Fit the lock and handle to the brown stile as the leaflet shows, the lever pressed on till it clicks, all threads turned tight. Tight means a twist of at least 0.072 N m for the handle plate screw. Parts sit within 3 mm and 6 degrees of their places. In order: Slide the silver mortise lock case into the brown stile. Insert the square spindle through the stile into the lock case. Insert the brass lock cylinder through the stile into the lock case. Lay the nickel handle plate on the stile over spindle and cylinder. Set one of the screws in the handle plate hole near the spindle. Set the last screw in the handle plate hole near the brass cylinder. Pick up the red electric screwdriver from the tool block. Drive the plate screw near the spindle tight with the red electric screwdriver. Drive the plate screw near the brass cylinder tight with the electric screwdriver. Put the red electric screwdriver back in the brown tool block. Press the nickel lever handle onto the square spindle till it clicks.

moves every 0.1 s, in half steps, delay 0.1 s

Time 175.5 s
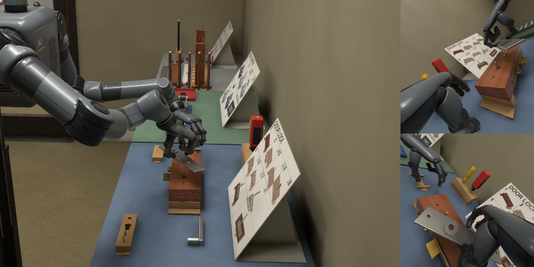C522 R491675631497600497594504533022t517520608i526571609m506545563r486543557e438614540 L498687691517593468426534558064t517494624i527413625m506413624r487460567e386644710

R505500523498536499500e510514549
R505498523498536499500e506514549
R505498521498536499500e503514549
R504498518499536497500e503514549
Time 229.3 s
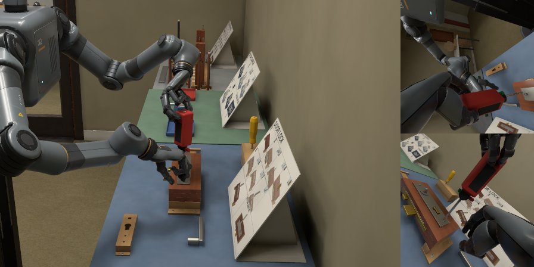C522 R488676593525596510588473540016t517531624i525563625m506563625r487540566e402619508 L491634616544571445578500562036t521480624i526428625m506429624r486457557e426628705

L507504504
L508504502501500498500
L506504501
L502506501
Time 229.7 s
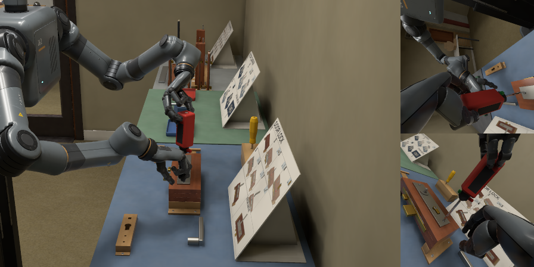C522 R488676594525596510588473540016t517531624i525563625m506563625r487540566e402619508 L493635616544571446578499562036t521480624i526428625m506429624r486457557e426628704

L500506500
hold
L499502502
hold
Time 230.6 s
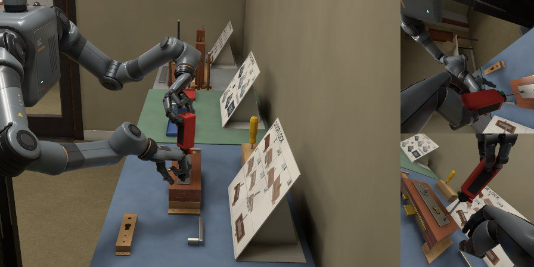C522 R488676593525596510588472540016t517531624i525563625m506563625r487540566e402619508 L493636616544571445578499562036t520480624i526428625m506429624r486457557e426629704

hold
hold
hold
hold
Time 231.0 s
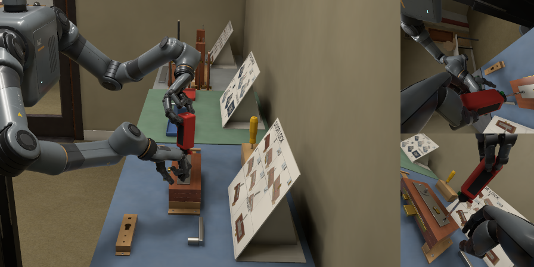C522 R488676593525596510588473540016t517531624i525563625m506563625r487540566e402619508 L493636616544571445578499562036t520480624i526428625m506429624r486457557e426629704

hold
hold
hold
L502512501
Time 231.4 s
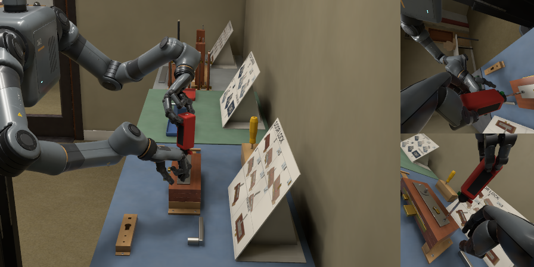C522 R488676594525596510588472540016t517531624i525563625m506563625r487540566e402619508 L493636616544571445578499562036t520480624i526428625m506429624r486457557e426629704

hold
hold
hold
hold
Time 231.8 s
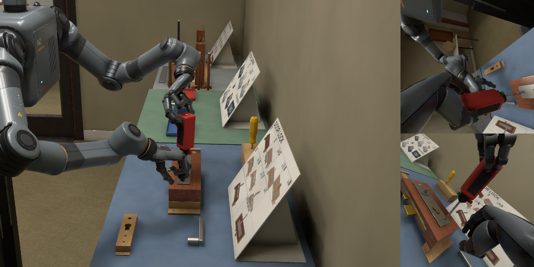C522 R488676594525596510588472540016t517531624i525563625m506563625r487540566e402619508 L493636616544571445578499562036t520480624i526428625m506429624r486457557e426629704

hold
hold
hold
hold
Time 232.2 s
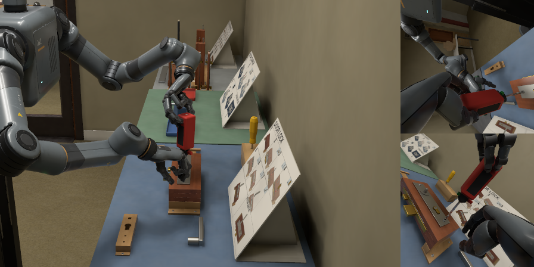C522 R488676593525596510588472540016t517531624i525563625m506563625r487540566e402619508 L493636616544571445578499562036t520480624i526428625m506429624r486457557e426629704

hold
hold
L502510501
hold
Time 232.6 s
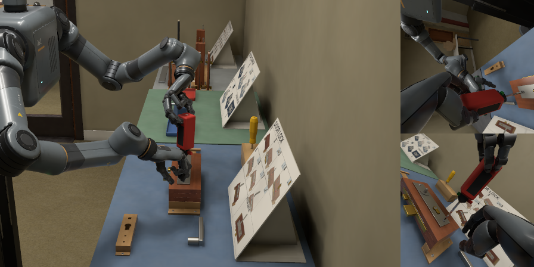C522 R488676593525596510588472540016t517531624i525563625m506563625r487540566e402619508 L493637616544571445578499562036t520480624i526428625m506429624r486457557e426629704

hold
L502510501
hold
hold
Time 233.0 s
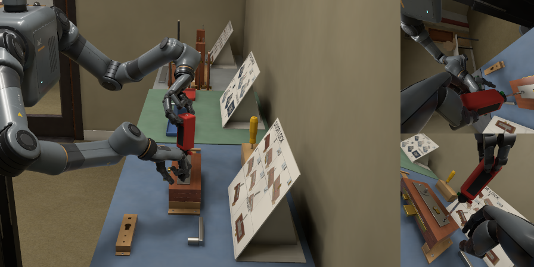C522 R488676593525596510588472540016t517531624i525563625m506563625r487540566e402619508 L493637616544571445578499562036t520480624i526428625m506429624r486457557e425629704

L502510501
hold
hold
L502510501
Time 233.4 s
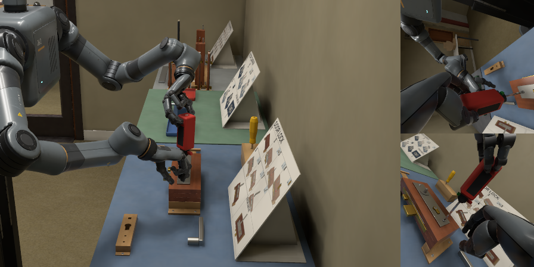C522 R488676593525596510588472540016t517531624i525563625m506563625r487540566e402619508 L493637616544571445578499562036t520480624i526428625m506429624r486457557e425629704

hold
hold
L502510501
hold
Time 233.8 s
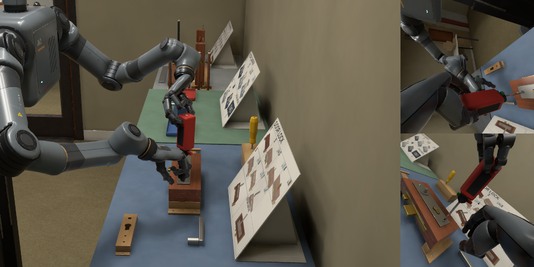C522 R488676593525596510588472540016t517531624i525563625m506563625r487540566e402619508 L493637616544571445578499562036t520480624i526428625m506429624r486457557e425629704

hold
L502510501
hold
hold
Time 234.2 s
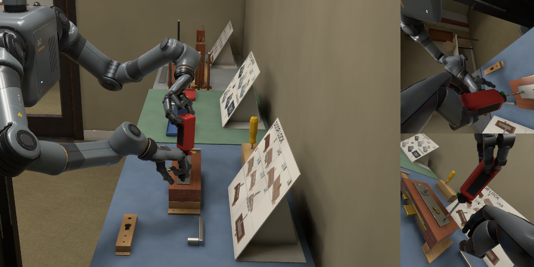C522 R488676593525596510588472540016t517531624i525563625m506563625r487540566e402619508 L493637616544571445578499562036t520480624i526428625m506429624r486457557e425629704

L502510501
hold
L502510501500500500500m500515495
hold
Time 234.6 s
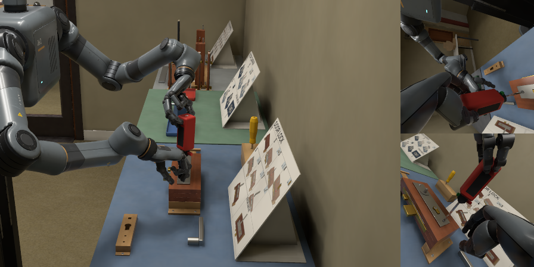C522 R488676593525596510588473540016t517531624i525563625m506563625r487540566e402619508 L493637616545571445578499563036t520480624i526428625m506429624r486457557e425629704

hold
hold
hold
hold
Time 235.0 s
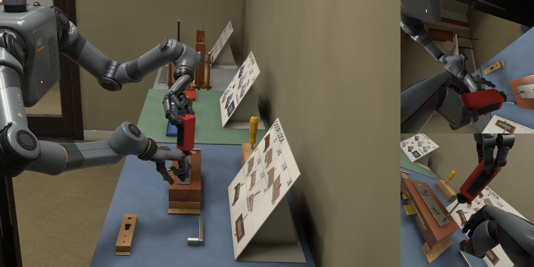C522 R488676593525596510588472540016t517531624i525563625m506563625r487540566e402619508 L493637616545570445578499563035t522479623i526426625m506428625r486457557e425629705

hold
hold
Li498523494m500518493
hold
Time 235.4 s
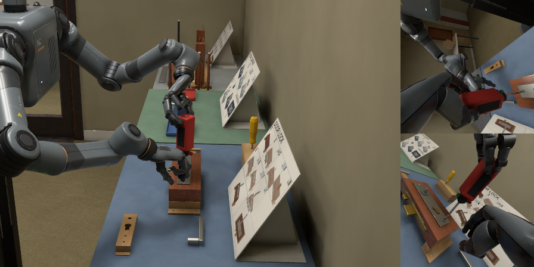C522 R488676593525596511588472540016t517531624i525563625m506563625r487540566e402619508 L493637616546570446577499564035t524477623i526424626m506427626r486457557e425629705

hold
Lt499469490
hold
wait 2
Lt498468490
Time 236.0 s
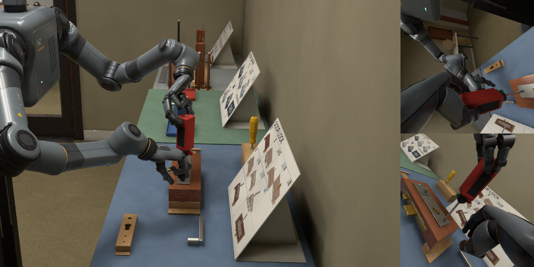C522 R488676594525596510588472540016t517531624i525563625m506563625r487540566e402619508 L493637616546570446577499564035t524477623i526424625m506428626r486457557e425629705

hold
hold
L500492500
L504474502
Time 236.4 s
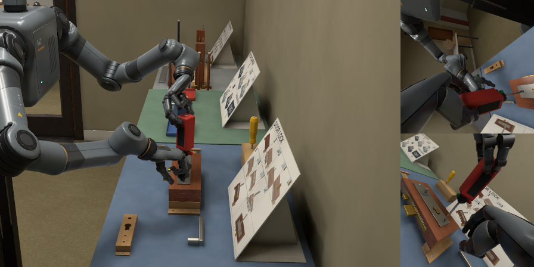C522 R488676594525596510588473540016t517531624i525563625m506563625r487540566e402619508 L493637616545571446577499564035t523478623i526425626m506428626r486457557e425629705

L517462514500498500500t497468489
R498498499 L533454532498488499500
R495496502 L546470554500480500500
L563494568500472500500t502466489i498519495
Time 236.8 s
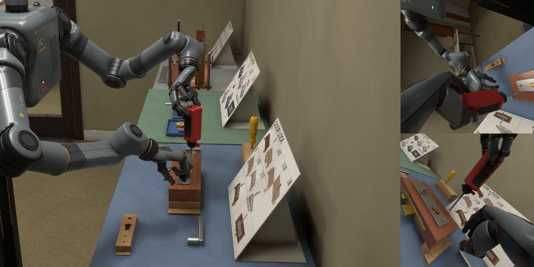C522 R488676593525596511588472540016t517531624i525563625m506563625r487540566e402619508 L502630625551571452569499572036t519479623i526427625m506428625r486457557e427626706

L577502572501470498500
L580504571501470498500t504466488
L578502570501468498500
L572500569500468500500t504465488m500517493
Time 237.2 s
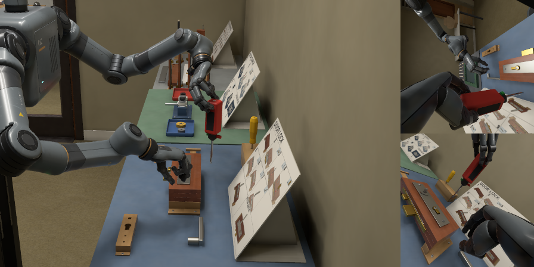C522 R489676594525596510588473540016t517531624i525563625m506563625r487540566e402619509 L518631639560571464552499585036t521479624i526427625m506428625r486457557e428623709

L572498569501468498500
L574500570501468498500
L575500571501468498500
L578500570501468498500
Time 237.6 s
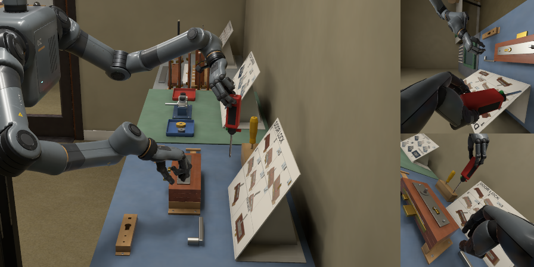C522 R488676594525596510588473540016t517531624i525563625m506563625r487540566e402619509 L535632655567571480531499595035t522480624i526427625m506429625r486457557e432619709

L576500569501468498500
R498500499 L571502566501468498500t503465488m500516494
L553516549502476496500
L534528530502484496500
